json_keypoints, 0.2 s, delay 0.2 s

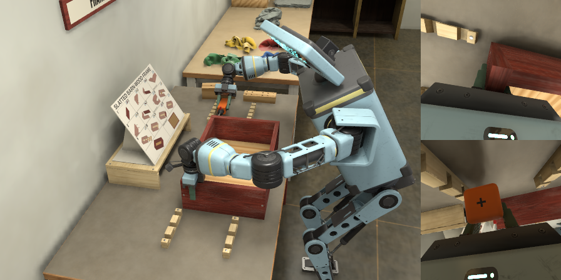R 549 -397 77, 12 78 -61, -99 15 0, 42. L 609 291 72, 1 0 -100, -14 -99 0, 19. Base. Camera 390 1494 1117, 10 -83 -55, -99 -10 -3
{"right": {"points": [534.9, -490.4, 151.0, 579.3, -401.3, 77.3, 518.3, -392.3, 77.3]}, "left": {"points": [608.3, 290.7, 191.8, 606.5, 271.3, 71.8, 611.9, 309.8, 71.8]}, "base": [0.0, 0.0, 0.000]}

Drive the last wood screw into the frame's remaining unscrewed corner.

{"right": {"points": [535.2, -484.5, 147.6, 574.8, -394.6, 74.0, 523.5, -387.0, 73.9]}, "left": {"points": [608.2, 290.9, 191.7, 607.8, 280.8, 71.8, 610.6, 300.8, 71.7]}, "base": [-0.1, -0.1, 0.000]}
